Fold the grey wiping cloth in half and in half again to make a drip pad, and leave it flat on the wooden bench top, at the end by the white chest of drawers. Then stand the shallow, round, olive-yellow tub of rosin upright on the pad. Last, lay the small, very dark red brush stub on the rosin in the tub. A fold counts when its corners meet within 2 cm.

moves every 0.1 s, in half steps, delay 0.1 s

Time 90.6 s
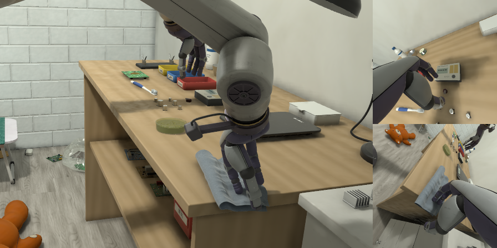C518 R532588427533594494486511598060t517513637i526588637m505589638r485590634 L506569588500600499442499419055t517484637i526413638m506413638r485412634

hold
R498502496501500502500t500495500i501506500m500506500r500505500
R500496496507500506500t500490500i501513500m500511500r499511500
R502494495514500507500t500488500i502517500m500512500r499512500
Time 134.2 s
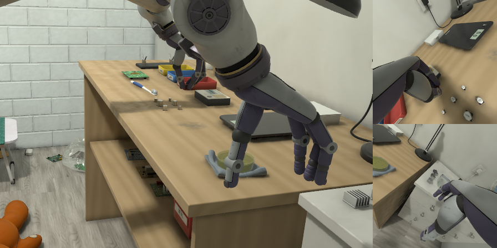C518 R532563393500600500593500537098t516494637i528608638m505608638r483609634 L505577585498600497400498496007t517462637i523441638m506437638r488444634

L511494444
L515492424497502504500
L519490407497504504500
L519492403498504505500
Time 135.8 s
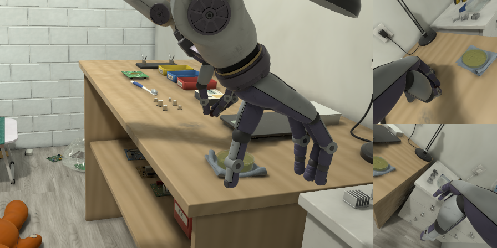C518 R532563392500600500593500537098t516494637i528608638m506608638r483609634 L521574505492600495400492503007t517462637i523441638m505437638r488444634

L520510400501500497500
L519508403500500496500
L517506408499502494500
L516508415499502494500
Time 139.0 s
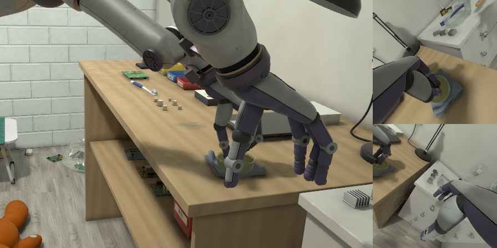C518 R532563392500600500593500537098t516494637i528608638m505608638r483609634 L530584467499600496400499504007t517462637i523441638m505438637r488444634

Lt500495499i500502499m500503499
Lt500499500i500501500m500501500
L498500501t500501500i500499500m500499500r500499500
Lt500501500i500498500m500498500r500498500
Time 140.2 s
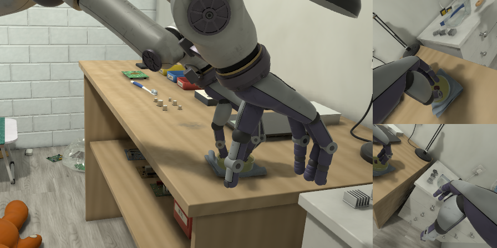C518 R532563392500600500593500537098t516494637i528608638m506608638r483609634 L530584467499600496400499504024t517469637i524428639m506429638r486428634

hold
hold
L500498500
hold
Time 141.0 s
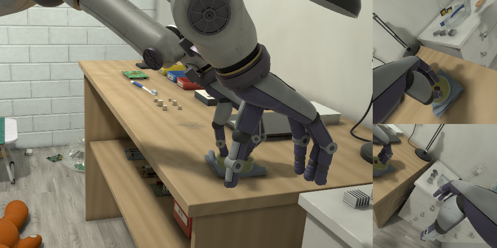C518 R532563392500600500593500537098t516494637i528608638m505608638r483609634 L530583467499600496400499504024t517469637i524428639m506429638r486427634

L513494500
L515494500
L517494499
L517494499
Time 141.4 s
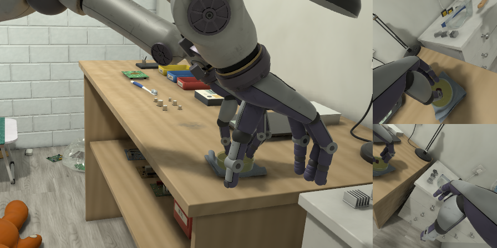C518 R532563392500600500593500537098t516494637i528608638m506608638r483609634 L532582467499600496400499503024t517469637i524428639m505429638r486427634

L517492499
L513486499
L505480497
L497470499
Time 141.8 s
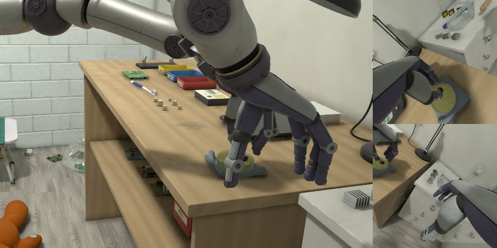C518 R532563392500600500593500537098t516494637i528608638m505608638r483609634 L536579467499600496400499503024t517469637i524428639m505429638r486427634

L492468502
L486470502
L485480500
hold
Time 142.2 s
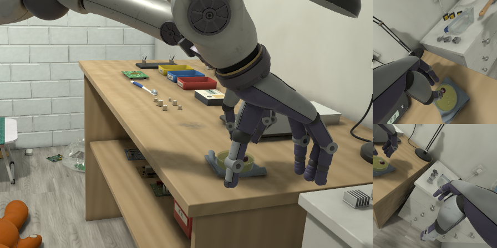C518 R532563392500600500593500537098t516494637i528608638m505608638r483609634 L533573467499600496400499504024t517469637i524428639m506429638r486427634

L498498501
hold
hold
L487492510501500502500t500503499i500497499m500496500r500497500
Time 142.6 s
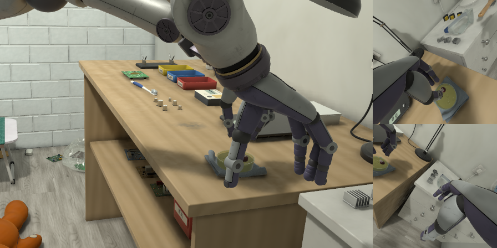C518 R532563392500600500593500537098t516494637i528608638m505608638r483609634 L533572467499600496400499503024t517469637i524428639m505429638r486427634

L473482523502500504500t500509499i501492499m500491500r499491500
L454470539503498505500t500514500i501487500m500486500r499488500
L441466549505498506500t500515500i501486500m500486500r499487500
L433460555i501490500m500490500r499490500
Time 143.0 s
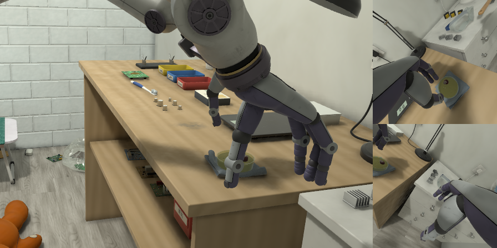C518 R532563392500600500593500537098t516494637i528608638m506608638r483609634 L525568474496600498400496503045t517479637i525418638m505417638r485417634

L430460557504500503500
L431462556503500501500
L436466552502500499500
L447470542500502496500
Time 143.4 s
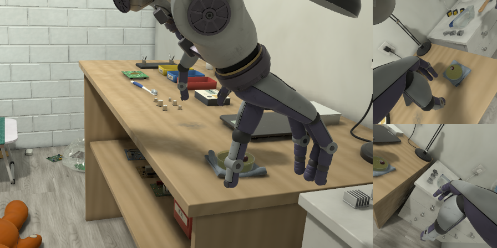C518 R532563392500600500593500537098t516494637i528608638m506608638r483609634 L511559486496600501400496502060t517486636i526411638m505410638r485410634

L460478532497502495500
L474488521498500496500
L484494512
hold
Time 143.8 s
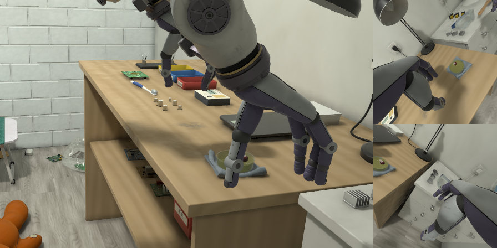C518 R532563392500600500593500537098t516494637i528608638m506608638r483609634 L504555492500600500400500503060t517486636i526411638m506410638r485410634

L498500501500500500500
hold
hold
L500500500
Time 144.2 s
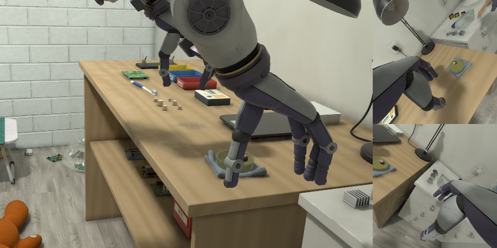C518 R532563393500600500593500537098t516494637i528608638m505608638r483609634 L503555492500600500400500503060t517486636i526411638m505410638r485410634

hold
hold
hold
hold
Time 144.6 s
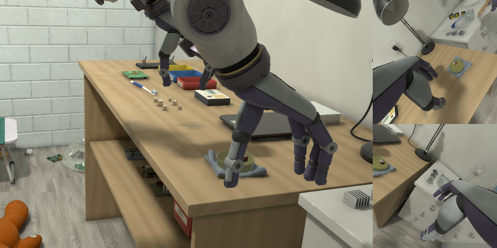C518 R532563392500600500593500537098t516494637i528608638m505608638r483609634 L503555492500600500400500503060t517486636i526411638m505410638r485410634

hold
hold
hold
hold
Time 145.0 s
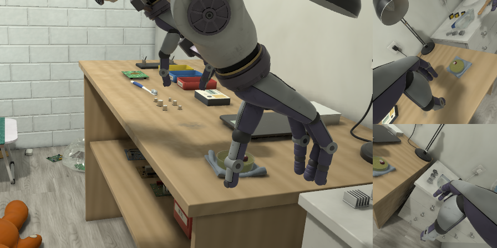C518 R532563392500600500593500537098t516494637i528608638m506608638r483609634 L503555492500600500400500503060t517486636i526411638m506410638r485410634

hold
hold
hold
hold
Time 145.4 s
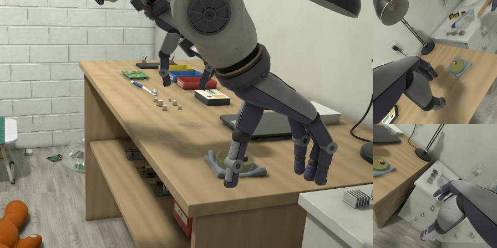C518 R532563392500600500593500537098t516494637i528608638m506608638r483609634 L503555492500600500400500503060t517486636i526411638m505410638r485410634

done
